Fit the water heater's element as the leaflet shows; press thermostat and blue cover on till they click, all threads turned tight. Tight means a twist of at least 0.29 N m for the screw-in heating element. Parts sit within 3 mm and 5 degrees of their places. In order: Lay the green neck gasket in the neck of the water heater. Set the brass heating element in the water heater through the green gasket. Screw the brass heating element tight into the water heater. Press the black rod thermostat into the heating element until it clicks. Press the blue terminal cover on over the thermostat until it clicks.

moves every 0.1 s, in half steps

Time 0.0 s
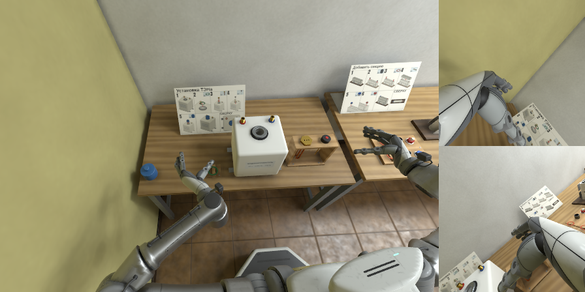C557 R631660361427539555563507578104t509490633i525612635m507613635r489613631e725683304 L476675354513524596598510484104t509510633i525388635m506387635r489387631e433656244

R501498498 L501498498
R501496498 L501496498
R501490498e500492500 L501488498e501488502
R501480498e500482500 L501480498e501478502
R501470496e500472500 L501470496e501468502
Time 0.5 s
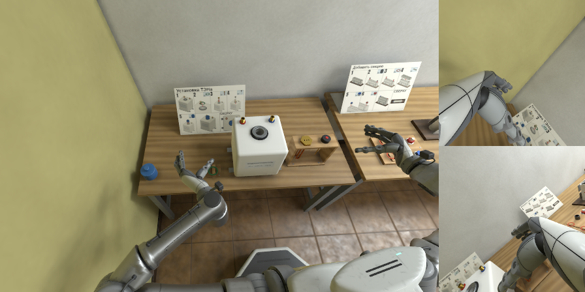C557 R631657362427539555563507578104t509490633i525612635m507613635r489613631e725680304 L476672354513524596598510484104t509510633i525388635m506387635r489387631e434654244

R501462496e499466502 L501462496e499462502
R501454498e499460502 L499454498e500458500
R501448498e497454503 L499446498e500458500
R501450498e497454503 L501450498e501456502
R501456498e499460502 L501456498e501454502
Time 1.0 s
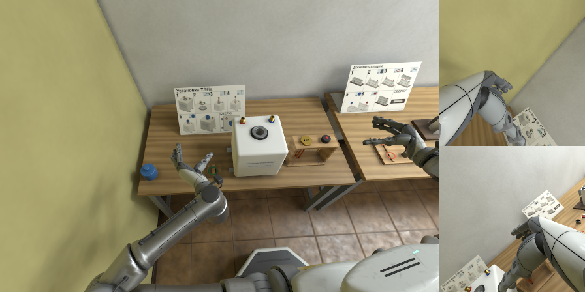C557 R631644362427540555563507578104t509490633i525612635m507613635r489613631e725668305 L476659354513524596598510484104t509510633i525388635m506387635r489387631e433643244

R501456498e499460502 L501456498e501454502
R501456496e500458500 L501454496e501454502
R501456496e500458500 L501456496e501454502
R501456498e499458502 L501456498e501454502
R501454498e499458502 L501454498e501454502
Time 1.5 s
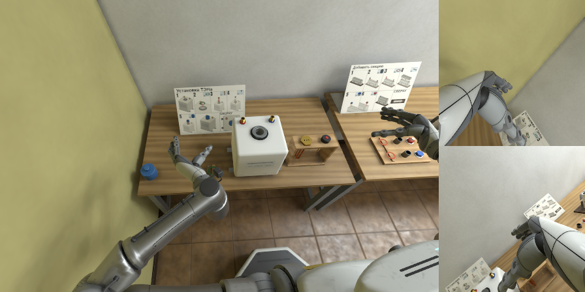C557 R632632362427539555563507578104t509490633i525612635m507613635r489613631e725657305 L476647354513524596598510484104t509510633i525388635m506387635r489387631e433631244

R501454498e499458502 L501454498e501454502
R501458498e500460500 L501458498e501454502
R501458496e499460502 L501458496e501456502
R501460496e500462500 L501460496e501456502
R499458498e499462502 L501458498e501456502
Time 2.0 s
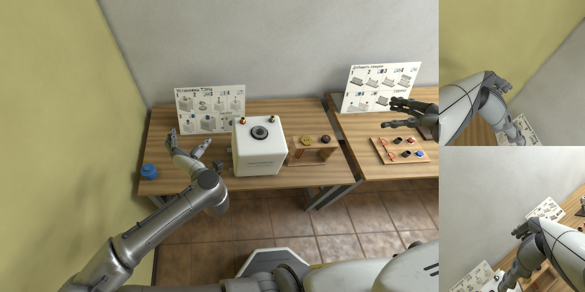C557 R631621361427539555563507578104t509490633i525612635m507613635r489613631e725645305 L476636354513524596598510484104t509510633i525388635m506387635r489387631e433620244

R501458498e499460502 L501456498e501458502
R501462498e500464500 L501460498e501458502
R501462496e500464500 L501462498e501458502
R501460496e499464502 L501462496e501460502
R501458498e499464502 L501458496e499460502
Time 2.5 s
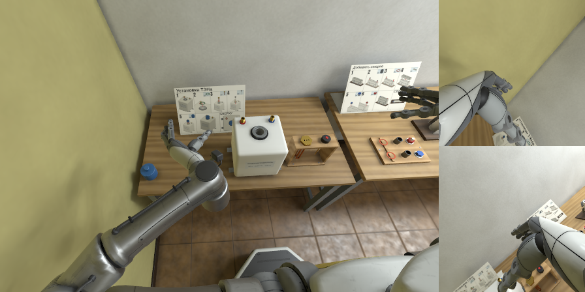C557 R631610362427539555563507578104t509490633i525612635m507613635r489613631e725634305 L476625354513524596598510484104t509510633i525388635m506387635r489387631e433609244

R501460498e499464502 L501460498e501458502
R501464498e500466500 L501462498e501460502
R501466496e500466500 L501464498e499462502
R501464496e500466500 L501462496e499460502
R501466498e500468500 L499468496e501456504
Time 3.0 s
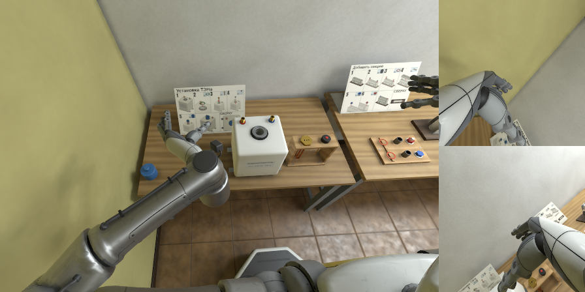C557 R631600362427539555563507578104t509490633i525612635m507613635r489613631e725624305 L476615354513524596598510484104t509510633i525388635m506387635r489387631e433599244

R501476498e501476498 L499476498e501462504
R501486496e501486498 L501486498e501476504
hold
hold
hold
hold
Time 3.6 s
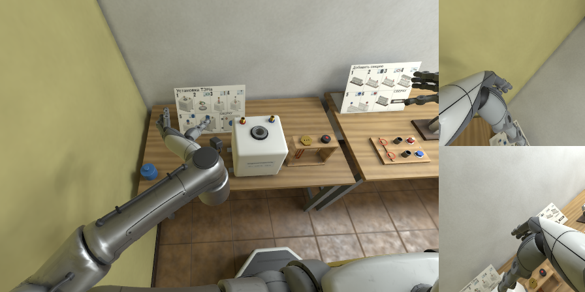C557 R631598362427539555563507578104t509490633i525612635m507613635r489613631e725620304 L476613354513524596598510484104t509510633i525388635m506387635r489387631e433594244

B501502500
B507509500
B516519499
B525530498
B532539498
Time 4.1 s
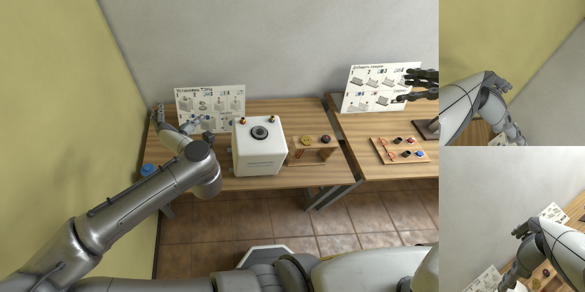C557 R628597365427539556563507578104t509490633i525612635m507613635r489613631e717620310 L472612357513524596598510484104t509510633i525388635m506387635r489387631e425594251

B536543498
B536544498
B534542498
B530536499
B523527499
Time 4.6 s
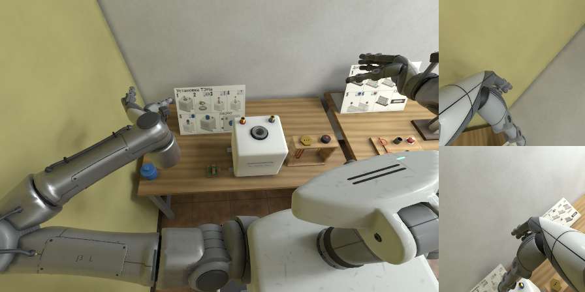C557 R600598385427540556563507577104t509490633i525612635m507613635r489613631e694620326 L444614379514524596598509483104t509510633i525388635m506387635r489387631e401594269

B514517499
hold
hold
B500500500
L501498498i499500500m500503500
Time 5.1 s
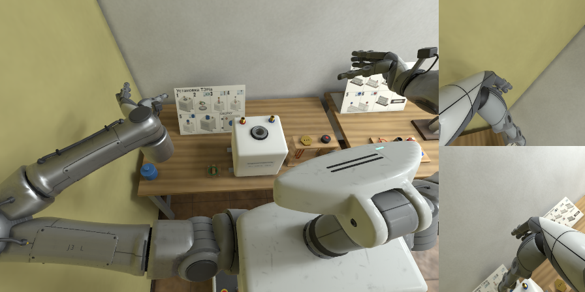C557 R597597387427539556563507577104t509490633i525612635m507613635r489613631e690620329 L442612381514524596598510483104t509510633i525388635m506387635r489387631e397594273

Li497500500m499521497r499514501
Li494500500m499551481r499542493
Li493500500m500559454r500565465
Lm501541451r501552445
Lm501515466r502526453
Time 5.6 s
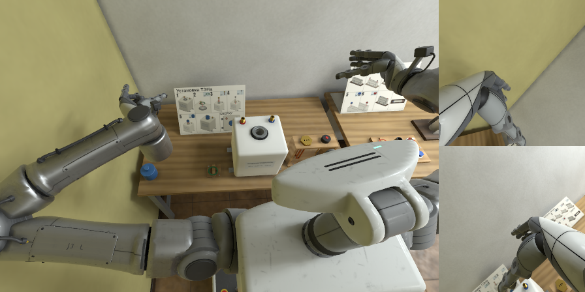C557 R596598388427540556563507577104t509490633i525612635m507613635r489613631e689620329 L440613382514524596598509483077t509510633i518388634m505447603r488445611e397594273

hold
Lm500500496r501501493
Lr500499495
Lr500499496
Rr499486501
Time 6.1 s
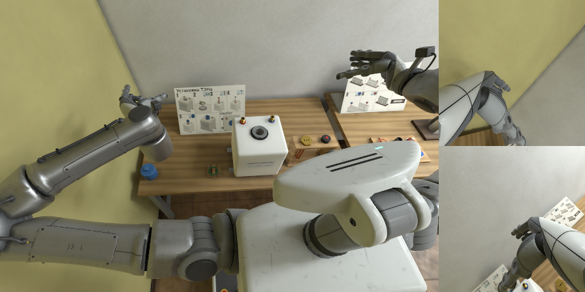C557 R596598388427540556563507577104t509490633i525612635m507613635r489613631e689620329 L441613382514524596598510483073t509510633i517389635m506453580r489456572e397594273

Rr499458493
Ri501500500r500435464
Rr501449445
Rr502474453
hold
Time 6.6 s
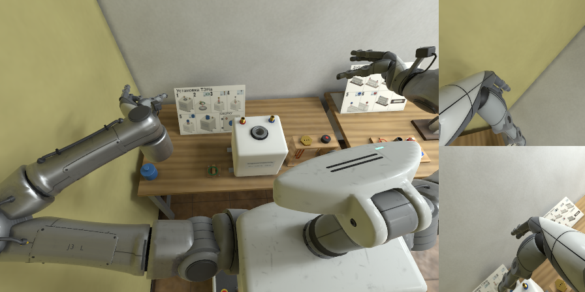C557 R596598388427539556563507577104t509490633i526612635m507613635r488545587e689620329 L441613382514524596598510483073t509510633i517389635m506453580r489456571e397594273

Rr501499493
Rt500503501i500499500m500499500r500501495 Lt500497501i499501500
R502506499493506504500t501506501i500495501m500496500 L507512496495504488500t501494501i499504501
R502518501481514507500i500494500m500495500 L515534492489510472500t501491500i499507500
R501528502468520512500t501504500i500495500m500495500 L521554491485514455500t502490500i500508500
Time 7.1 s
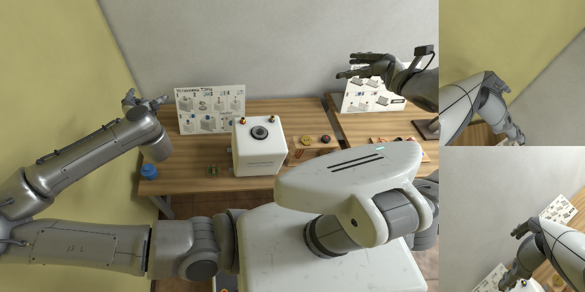C557 R597600388429541557567514573097t510495634i526607636m507609635r489544572e688619331 L443617381520526595598499480064t510504634i516395636m506453580r489456571e396596271

R503536505458526516500t501503500i500496500m500495500e481464526 L528570489481518441500t501490500i500507499
R505540505456530517500t500505501e487448511 L535570487479520434500t502490498i500507499
R507540504456532517500t500499500i500499500m500499500e488444505 L537562485481518433500t502490495i500508496
R507540504455532519500t500501500i500499500m500499500e487460511 L540554484483516431500t502490491i500510492
R509540506455530519500t500516501i499492501m500491500r500500498e485464508 L542546482484514429500t502490490i500510490
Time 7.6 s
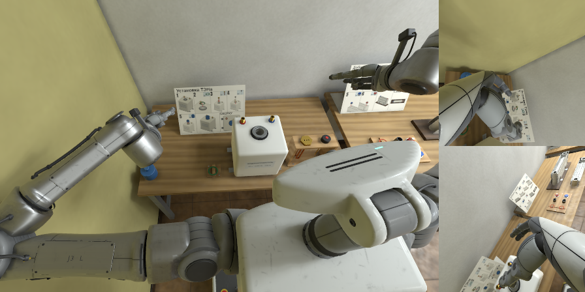C557 R598611390437552557577551539090t510498634i526603636m507605635r489544571e684608335 L453634378548520585575440471040t513487629i516410632m506453580r489456571e393607264

R508540508454530518500t501532499i499485501m500484499r500500497e487470509 L543540485486512430500t502490493i500510492
R509540506456532517500t500496499i500502500m500501500r500499500e486482515 L541532486488512430500t502490497i501510496
R507542506458534518500t498486498r500500502e485492519 L539526488488510428500i501510498
R507542506458534518500r500500502e484502522 L537520487489506427500i501510500
R507540506458536516500t499493499i500503499e489500518 L534514489488504428500t500498500i501510500
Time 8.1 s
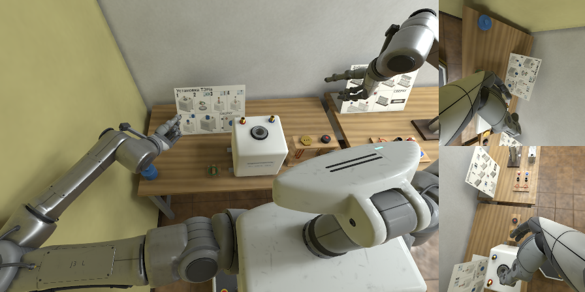C557 R600622392443563552572570494083t511502634i525602636m507602635r489543571e681603339 L464642375559495580524406476021t515475622i517424624m506453580r489456571e392615259

R508542508460538516500e490500514 L531510492490502429500t501497500i501505500
R506542508462538517500 L524506494490500429500t501496500i501506500
R507542506462538517500 L520504495490498429500t501493500
R507542506463540515500 L519504497491498427500i500504500
R506542508463542513500 L516502500491496427500t501495500
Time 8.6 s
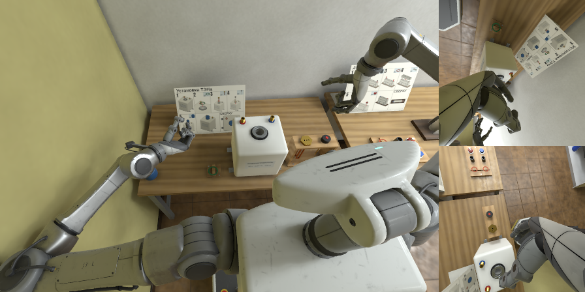C557 R602635394450574546548567444089t510499634i525604635m507603635r489544571e678607343 L469643374545467583460410486010t516469623i519433624m506453580r489456571e393640256

R506542508466542511500 L512502503488494428500t500498499i500502499
R509542506466544511500 L507504504488494430500t500493498i501508497m500500498r500500498
R509542506468546512500 L500506506488492430500t500498500i500501500m500500501r500501500
R509542506470546511500 L495508509486490430500t500496499i500504498m501500500r500500499
R507544506470546511500 L493512511483488431500t500501501i500497501m500500501r500500501
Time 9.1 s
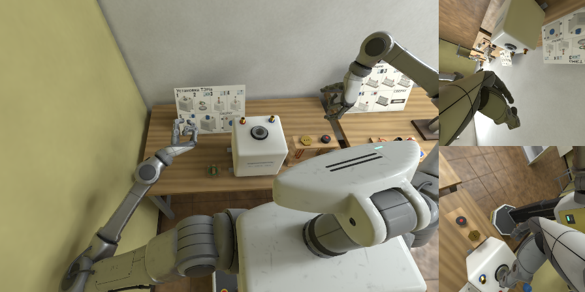C557 R604648397461584538506544410089t510499634i525604635m507603635r489544571e678615346 L469644377508459591409460490002t517463622i519437623m507453580r489457571e405674255

R506544508470548511500 L491518512483488433500i500498501
R506546508473548509500 L488522513483486433500
R506546508475548508500 L486526515481484433500
R506546508477550508500 L486534515477484434500
R507546506478552506500 L486542515476484435500
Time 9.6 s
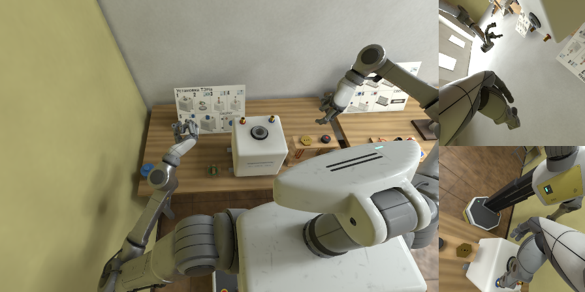C557 R606662400470590531459518410089t510499634i525604635m507603635r489544571e680624344 L464652382475484595404520479003t517464622i519435624m507453580r489457571e419693255

R507548506478552504500 L488550515474482437500
R506550508481554503500 L488556515472482436500
R506548508483554502500 L490562514469480438500
R504548507485554502500 L494568513466480441500e530526520
R504548507485554500500 L501576511464480443500e527522524
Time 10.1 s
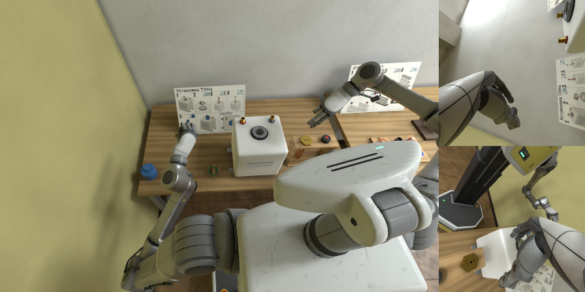C557 R608676402483595525419501441089t510499634i525604635m507603635r489544571e683629339 L461671387463530588435560452003t517464622i519435624m507453580r489457571e431704258

R505550505485554500500 L506582508461480444500e530526527
R505550505485556500500 L512590503457480445500
R505548505485554500500 L519592499452480448500
R503548505485554500500 L529596493449480453500
R501550504486554498500 L537600487446480456500
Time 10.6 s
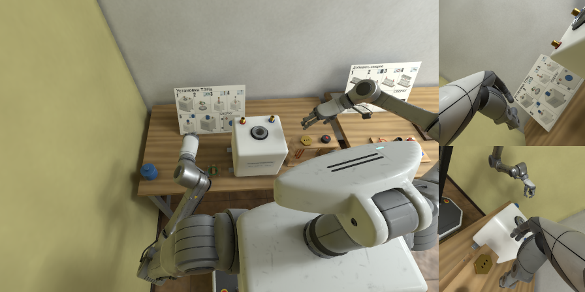C557 R610691404495599515401496490089t510499634i525604635m507603635r489544571e686633334 L466698387477578558479554419003t517464622i519435624m507453580r489457571e441711266

R499550502486554498500 L543600479445482460500
R498550501485554500500 L551598472442484463500
R498544499487550501500 L553598471444488470500
R498538499490542499500 L551602472450492478500
R498526499494530498500 L540604484464494486500
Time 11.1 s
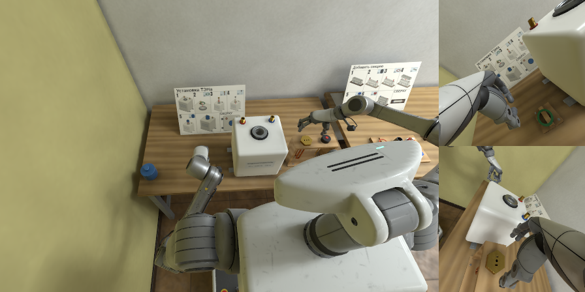C557 R610704405500600502408499538089t510499634i525604635m507603635r489544571e687633333 L481728378500600510502510400003t517464622i519435624m507453580r489457571e453717274

R496514499496518499500 L528604497479496492500
R497506497498508499500 L520594503e521506491
L513578506e513504489
L507556504
L501532502
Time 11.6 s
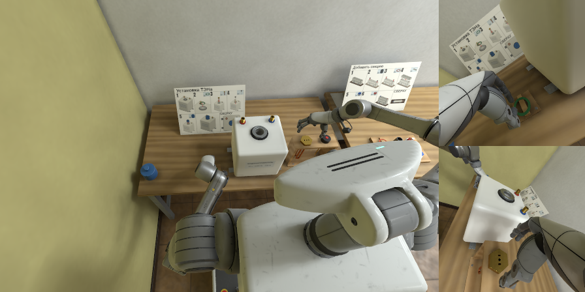C557 R610707405500600500411500546089t510499634i525604635m507603635r489544571e687633333 L487752379503600500504499400003t517464622i519435624m507453580r489457571e459719272

L499514502
L498504499
hold
hold
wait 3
R497496495 L497498497
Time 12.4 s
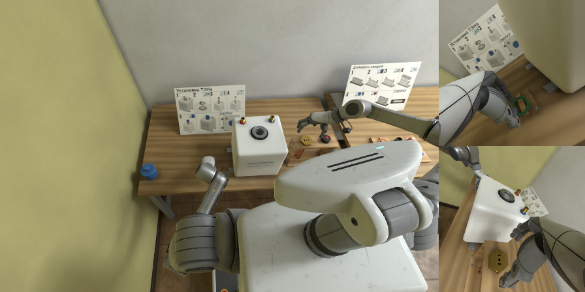C557 R610707405500600500411500546089t510499634i525604635m507603635r489544571e687633333 L487754379503600500504500400003t517464622i519435624m507453580r489457571e460719272

hold
hold
hold
L498508499
L500518500
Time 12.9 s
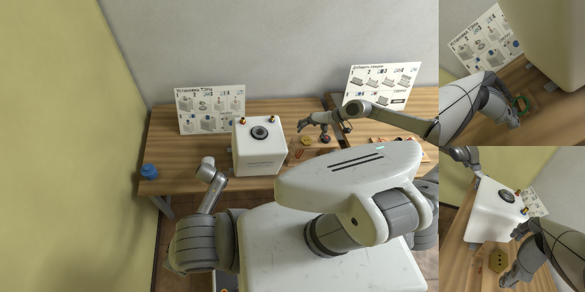C557 R610706404500600500411500546089t510499634i525604635m507604635r489544571e687633333 L487754379503600500504500400003t517464622i519435624m507453580r489457571e460719271

L501526498
L499534498
L499536498501500498500
L501534498
L501532498
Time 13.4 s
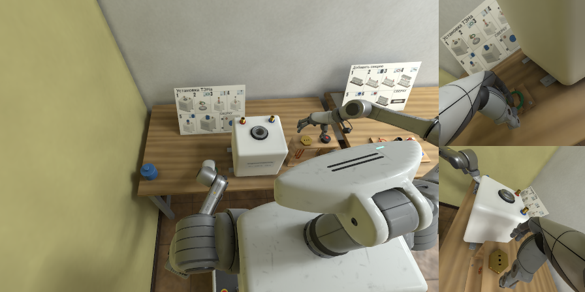C557 R610706404500600500411500546089t510499634i525604635m507603635r489544571e687633333 L487763379504600500504500400003t517464622i519435624m507453580r489457571e461720270

L499526498
L499516498
L499510498
hold
hold
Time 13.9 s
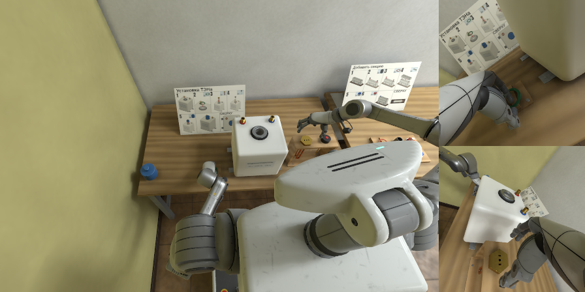C557 R610706404500600500411500546089t510499634i525604635m507603635r489544571e687633333 L487768379504600500504500400003t517464622i519436624m507453580r489457571e462720269

R499520498500502500500t500502500i500498500m500498500 Lt500498500i499502500
R499544498t501505500i500494500m500495500 Lt501495500i500505500
R499554498t501508500i500491500m500491500
R499550498t502510500i500490500m500490500 Lt501495500i501505500
R497538495t502511500i500490500m500489500 Lt501495500i501505500
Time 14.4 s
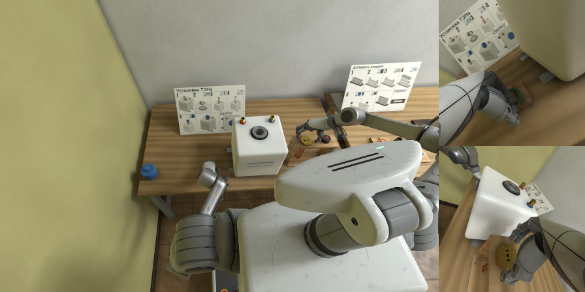C557 R610718404500600499411500546069t512508634i525593635m506593635r489544571e686639334 L487768379504600500504500400000t518458622i519441624m507454580r489457571e462720269

R499522498t502511500i500489500m500489500 Lt501495500
R499510498t502511500i500489500m500489500 Lt500499499i500501499
Rt500501500i500498500m500497500 Lt500496498i500503498m500499498r500500498
Rt500510499i500496500m500496499r500500499 Lt500495497i500504497m500500496r500500497
Rt502527494i499488498m500489496r500500497 L498500499r500500497
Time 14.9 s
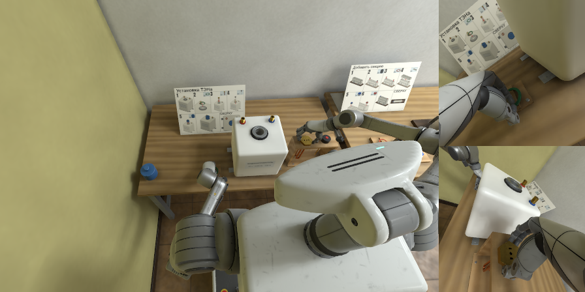C557 R610721404500600500411500546051t513517634i525584635m506584635r489544571e685641334 L487768379504600500504500400000t518458622i519441623m507453577r489457569e462720269

Rt504543487i498479496m500480494 Li501505498m500500497r500500497
Rt504543486i498478495m500479493r500500497 L498498499m500500497r500500497
Rt505545484i498475494m499476492r500500497 L498488499m500500497r500500497
Rt505545484i498475494r500500497 L499476498
Rt505545484r500500497 L499460498500502500500m500500497r500499497
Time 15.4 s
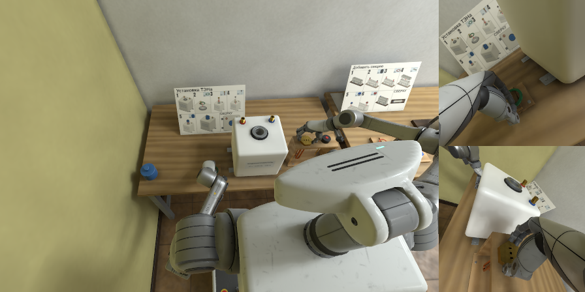C557 R610721404500600500411500546047t513519634i526583635m507583635r489544566e685641334 L487765379504600500504500400000t518458622i520441624m507453573r489456565e462720269

Rt504543485i498476494m499477493r500501497 L498444499498506499500
Rt504540487i498478495m499479494r500501497 L498422499499512498500
Rt503536489i498480496m499481495r500501497 L498404499499518498500m500499498r500499499
Rt503533491i498482496m499483495 L498398499499520498500
Rt502531492i498483497m499484496r500501498 L498398499499520498500
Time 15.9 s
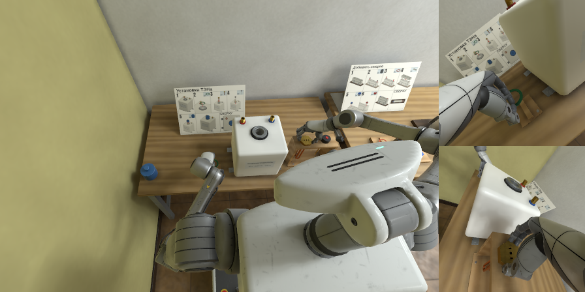C557 R610721404500600500411500546048t513519634i526583635m507583635r489545562e685641334 L487741379505600499490500400000t518458622i520441624m507452569r489455562e453717275

Rt502529493i498484497m500485496 L498396499499520498500
Rt502528493i498485497r500502499 L498396499499522498500
Rt502528493 L498396499499522498500
Rt502531492i498483497m499484496 L498396499497520497500
Rt503536490i498481496m499482495 L501396502497522497500
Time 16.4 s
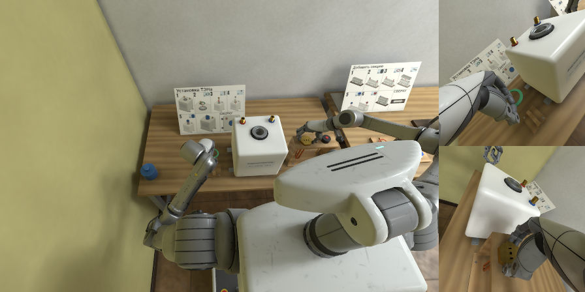C557 R610721404500600500411500546048t513519634i525583635m507583635r489547560e685641334 L487716379506600498473499404000t518457622i520441624m507452569r489455562e441710290

Rt503538488i498479495m499480494 L507398504499524498500
Rt503539488 L522404510499526498500
Rt503538488 L539412517497528497500
Rt503538489i498480496 L561432527497528495500
Rt503537489m499481494 L580456534499528496500
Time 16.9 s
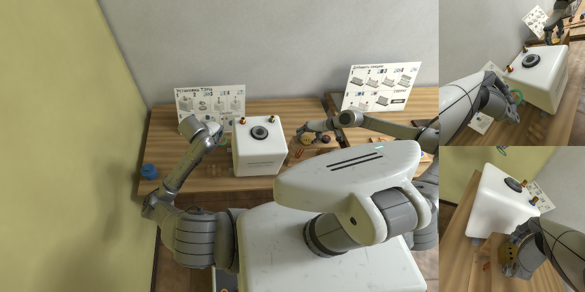C557 R610721404500600500411500546048t513519634i525582635m507583635r489547560e685641334 L496693383507600495450499413000t518457622i520441624m507452569r489455562e437699313

Rt503537489i498481496 L590480537499526498500
Rt503535490i499482496m499483495 L591498537499524498500
Rt503534491 L591506539501522496500
Rt502533491i499483496 L591510539501520496500
Rt502533492i498483497m500484496 L593512538501520496500
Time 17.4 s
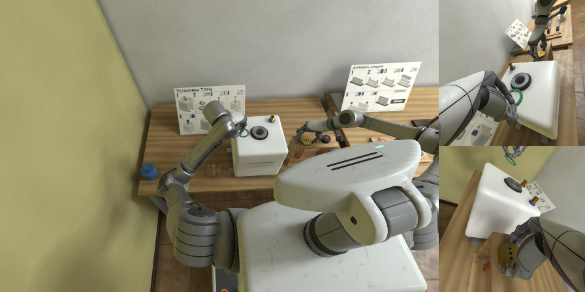C557 R610721404500600500411500547048t513518634i526582635m507583635r489547560e685641334 L523692395507599491431498428000t518457622i520441624m507452569r489455562e450695332

Rt502532492 L591512537501520496500e565492544
Rt502532492 L580512532501518496500
Rt502532492 L567510527501514496500
Rt502531492 L545504518501510496500
Rt502533491m499483495 L525502509
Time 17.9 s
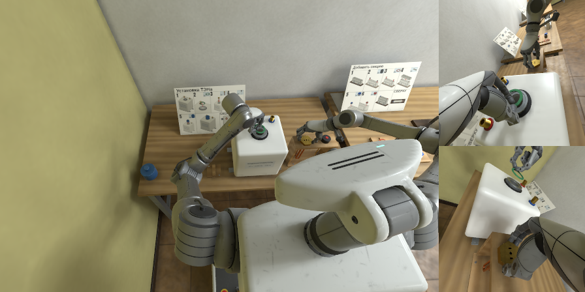C557 R610721404500600500411500546048t513518634i526583636m507583635r489547560e685641334 L541695403507599490421499438000t518457622i520441624m507452569r489455562e464692341

Rt503533491 L510500503502502499500
Rt503535491i498482496
Rt503535490m499482495
Rt503535490
Rt503535490 L499500498501500498500
Rt503535490 L499506498501500496500
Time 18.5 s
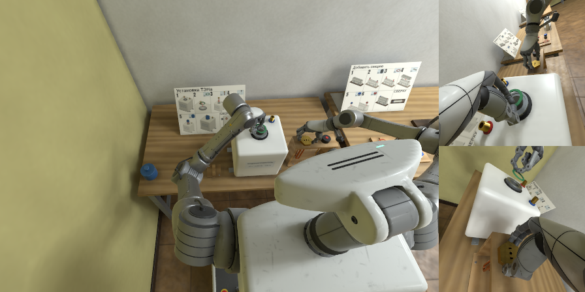C557 R610721404500600500411500546048t513519634i525583635m507583635r489547560e685641334 L542695403508599490421501439000t518457622i520441624m507452569r489455562e465692342

Rt503535490 L496514499500500494500
Rt503535490 L496522501501500490500t500496499
Rt503535490 L496526501503500488500
Rt503535490 L496524501503498490500
Rt503535490 L498520499502498494500
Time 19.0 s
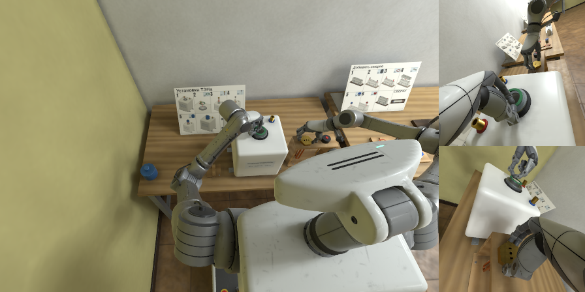C557 R610721404500600500411500546048t513519634i525583635m507583635r489547560e685641334 L542702404517598492422508438000t518458622i520441624m507452569r489455562e464696336

Rt502535490 L499514498
Rt502535490 L499508498
Rt502535490
Rt502535490
Rt502535490
Rt502535490
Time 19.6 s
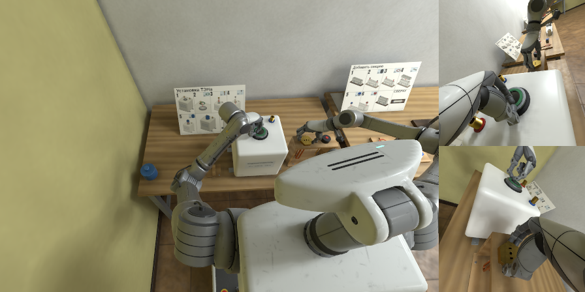C557 R610721404500600500411500546048t513519634i525583635m507583635r489547560e685641334 L542703404517598492422508438000t518458622i520441624m507452569r489455562e463698335

R499494498t502535490i499482496 Lt500496499
R499480498t502535490 Lt500499499i500501499
R498460499t502535490 Lt500501500i500499500
R498436499502490501500t502535491
R499414498500478500500t502534491 L499496498t500501500i500499500
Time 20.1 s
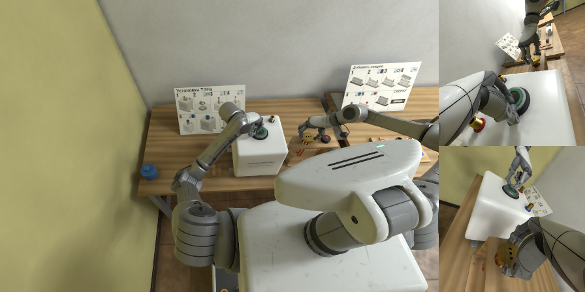C557 R610713404500600500410500544048t513518634i526582635m507583635r489547560e686637333 L542703404517598492422508438000t518458622i520441624m507452569r489455562e463698335

R497402497500470500500t502534491m499483495 L499486498t500502500i500498500
R499398498500466500500t502533491i498483497m499484495 L495476496499500498500t499504500i499496500m500500502r500500501
R499396498500464500500t502532492i498484497 L486466492495492495500t499507500i499493500m500501506r500501505
R497396497498464499500t502532492 L477460485494482490500m500500506r500501506
R497396497499464498500t502532492 L468462481492474485500m500500503r500501506
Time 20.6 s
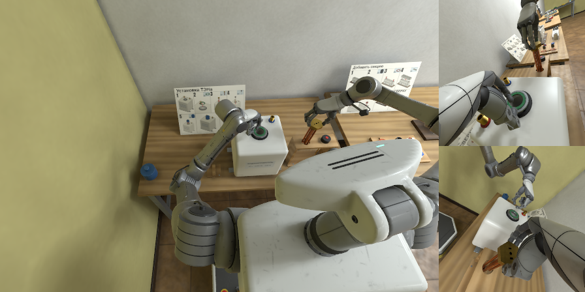C557 R610684404500600500401500511048t513518634i525582635m506583635r489547560e686628335 L539696402523597490429510431006t517465622i519433624m507453575r489456567e462697335

R494398498501464498500t502532492 L464468480490472483500m500500502r500501504
R488404497498464499500t502532492 L461476483490472483500m500500502r500501503e498522470
R484412498498464499500t502532492 L458480488490472485500e500522471
R475424500500464500500t502532492 L456484492488472484500m500500502
R463432500500464500500t502533492 L454488496488472484500m500500502
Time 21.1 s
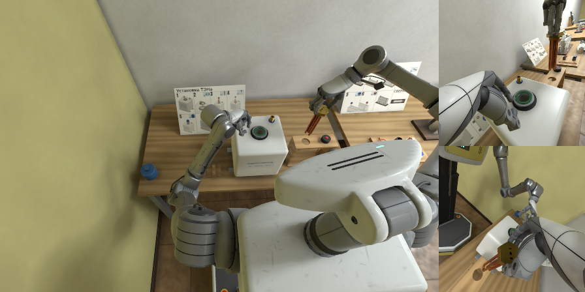C557 R606661404499600501403500477048t513518634i525582635m506583635r489547560e680621343 L529690399541590489452512413007t517466622i519433624m507453577r489457571e460703326

R450444501499464498500t502533492 L451492499490472485500m500500502
R442454501499464498500t502533491 L448494500490472483500m500500502
R432466500500464500500t502533491 L448496500490470483500m500500502
R423476500500466500500t501533492 L448496500490470485500
R413488499500466500500t502535490i499482496m500483495 L448496500490472485500
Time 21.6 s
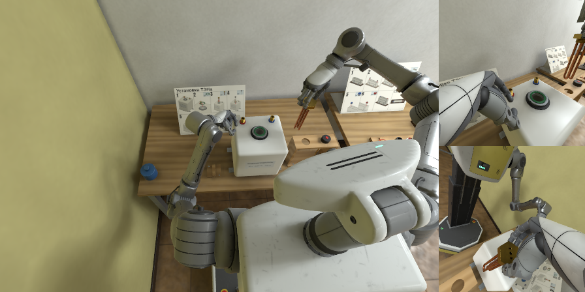C557 R589652405500600500416500446048t513518634i525582635m506583635r489547560e665619358 L516688400557582495480508402007t517466622i519433624m507453580r489457571e459708317

R405496499501464498500t502536490 L448496500490472485500
R401500500501466498500t502535490 L451496499490472485500
R400500502500466500500t502535490 L452494500490472483500
R402500500502464501500t502535490 L457496499492474485500
R405500499502466501500t502534490 L465496499492480490500
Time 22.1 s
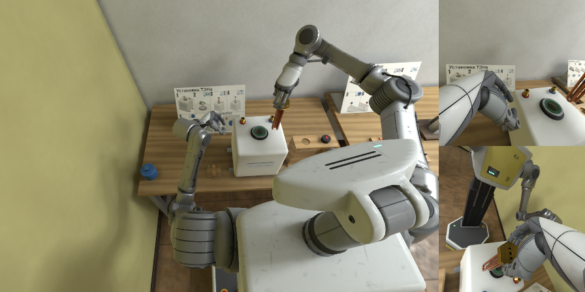C557 R562653406500600500439500420048t513518634i526582635m507583635r489547560e639619373 L503687401569572504506499400007t517466622i519433624m507453580r489457571e459711310

R413500499502470501500t502534491i498483497 L478498498496486493500
R430500500502476501500t502534491 L488498499497492495500
R455500498500484500500t502534491
R476498498500490500500t502533491m499484495 L501496498
R490496497502496501500t502532492i498484497
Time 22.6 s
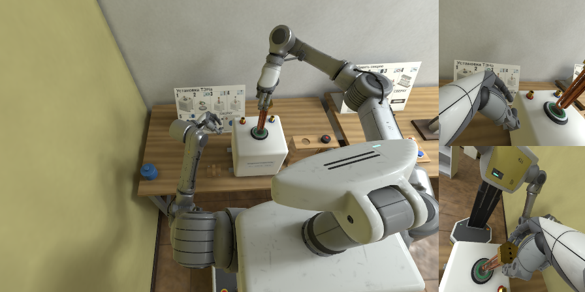C557 R547654407500600500454500411048t513518634i526582636m507583635r489547560e619618378 L500687402571570506511497401007t517466622i519433624m507453580r489457571e460712309

Rt501531492m499485496
R503496497t501531492
Rt501531492
Rt501531492
Rt501531492
R503496497t501531492 L503498497
